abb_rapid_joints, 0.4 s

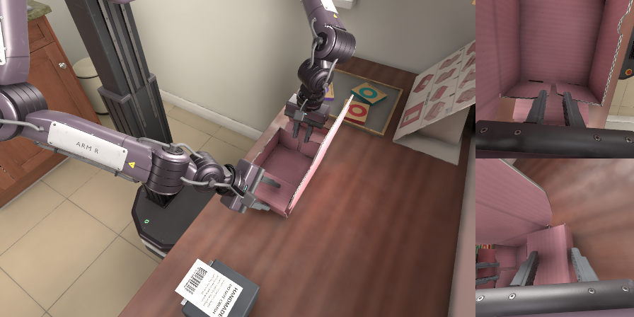R joints 1 33 -28 86 -30 -15 79, 496 -134 85, 51 51 -69, -3 -80 -60, 51. L joints 56 21 -87 65 -67 -25 37, 481 104 78, 0 0 -100, -100 2 0, 25. Torso joints 924. Base. Camera 628 -494 679, -34 54 -77, 85 52 -1
T_ROB_R: MoveAbsJ [1.4,32.6,-28.0,85.7,-29.7,-15.1,79.2], vmax, fine, tool0;
T_ROB_R: g_MoveTo 50.6;
T_ROB_L: MoveAbsJ [56.0,21.0,-86.6,65.5,-66.8,-24.6,37.0], vmax, fine, tool0;
T_ROB_L: g_MoveTo 24.8;
Set_torso [924.0];
Set_base [0.0,0.0,0.0];

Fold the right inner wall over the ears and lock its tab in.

T_ROB_R: MoveAbsJ [4.6,29.6,-35.3,89.7,-22.1,-33.3,74.3], vmax, fine, tool0;
T_ROB_R: g_MoveTo 50.3;
T_ROB_L: MoveAbsJ [55.6,20.7,-87.0,64.4,-66.1,-24.4,36.3], vmax, fine, tool0;
T_ROB_L: g_MoveTo 26.0;
Set_base [-0.2,0.0,0.0];
